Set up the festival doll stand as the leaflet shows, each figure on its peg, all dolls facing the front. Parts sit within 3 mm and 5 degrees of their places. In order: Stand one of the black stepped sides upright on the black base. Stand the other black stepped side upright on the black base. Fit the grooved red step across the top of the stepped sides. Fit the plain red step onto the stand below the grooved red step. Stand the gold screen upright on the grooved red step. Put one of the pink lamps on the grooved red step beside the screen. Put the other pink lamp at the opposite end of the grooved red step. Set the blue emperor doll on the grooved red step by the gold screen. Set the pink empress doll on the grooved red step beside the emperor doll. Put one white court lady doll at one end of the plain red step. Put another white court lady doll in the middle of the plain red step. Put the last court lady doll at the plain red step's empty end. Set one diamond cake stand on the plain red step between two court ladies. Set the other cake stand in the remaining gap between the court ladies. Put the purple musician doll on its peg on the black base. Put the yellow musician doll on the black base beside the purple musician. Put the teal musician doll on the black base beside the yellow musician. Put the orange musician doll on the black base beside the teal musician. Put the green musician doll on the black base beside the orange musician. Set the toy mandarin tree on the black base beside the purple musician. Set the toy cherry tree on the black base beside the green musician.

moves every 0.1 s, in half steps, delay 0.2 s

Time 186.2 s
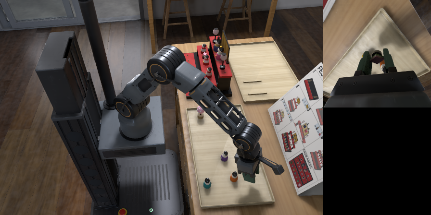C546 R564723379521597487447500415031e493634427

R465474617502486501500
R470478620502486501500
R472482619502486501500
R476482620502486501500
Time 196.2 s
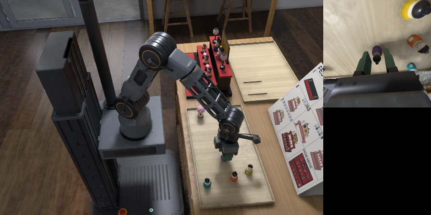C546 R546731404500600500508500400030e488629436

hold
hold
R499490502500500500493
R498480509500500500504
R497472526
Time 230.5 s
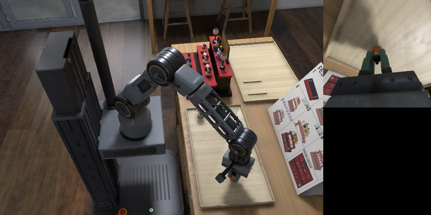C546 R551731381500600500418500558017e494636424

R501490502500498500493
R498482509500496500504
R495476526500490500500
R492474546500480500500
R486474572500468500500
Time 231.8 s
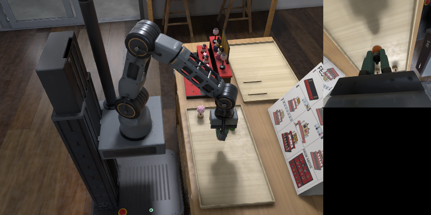C546 R543716427500600499400500492017e472622448

R476480620502448501500
R476486620502446501500
R476492620502446501500
R479502622502446499500
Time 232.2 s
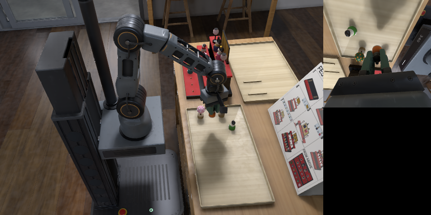C546 R538712450500600500409500458017e464621452

R479510622500448500500
R477516622501448502500
R477518622502446501500
R477520622502446501500
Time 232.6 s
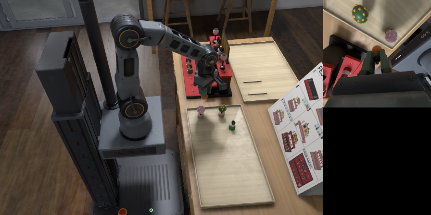C546 R533712477500600499433500425017e463620454

R476522620502448499500
R480522617502450499500
R480522611502452501500
R483522592502460501500
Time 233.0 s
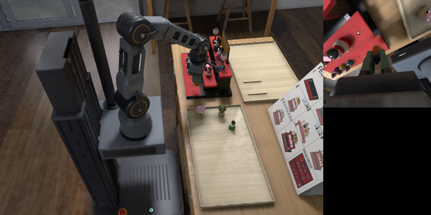C546 R527717506500600499473500404017e471622464

R488520570502470499500
R494516541502482499500
R499514519500492500500
R500508506
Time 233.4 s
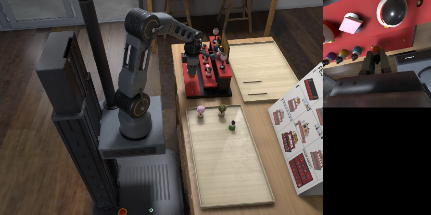C546 R523721524500600500500500400017e475625473

hold
hold
hold
hold
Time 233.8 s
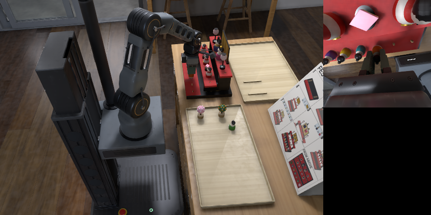C546 R523723526500600500502500400017e476626474

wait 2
R500502500
R500502500502500499500
R500504500
R500504500502500499500
R500506500
R499506498
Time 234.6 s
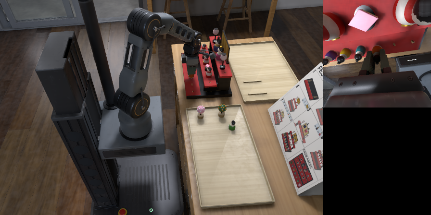C546 R523724526500600501502501400017e476626474

R500508500
R500508500
R500506500
R500506500
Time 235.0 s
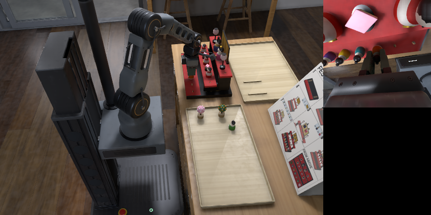C546 R523726526500600501502501400017e476626475

R500508500
R500508500
R500506500
hold
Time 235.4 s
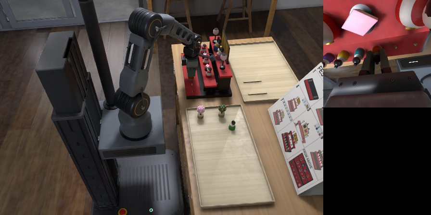C546 R523727526500600501502501400017e477626475

hold
R500502500500500500510
R500502500500500500508
hold
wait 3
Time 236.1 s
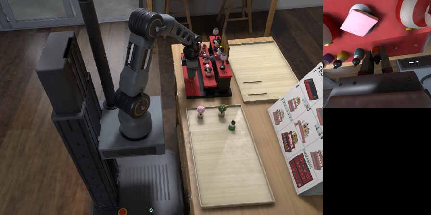C546 R523727526501600501502501400025e477627475

R500492500
R500478500
R500466492
R499462482500502500500
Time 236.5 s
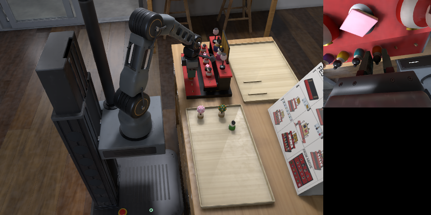C546 R523727526501600501502501400025e477626475

R499466459500506500500
R502476431500510500500
R510486406500512500509
R524492388498514501500
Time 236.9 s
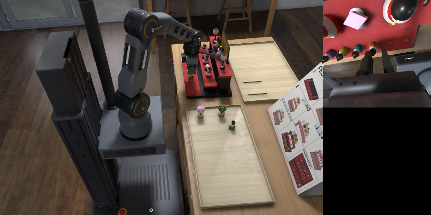C546 R523719521501600502500502400025e473624469

R536496380498516501500
R549500381498516501500
R558502385498516501500
R567502387498516501500
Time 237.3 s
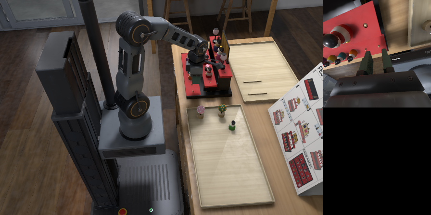C546 R529717495501600502487502401028e467621458

R572502390498516501500
R575502393498516501500
R575502395498516501500
R571504394498516499500
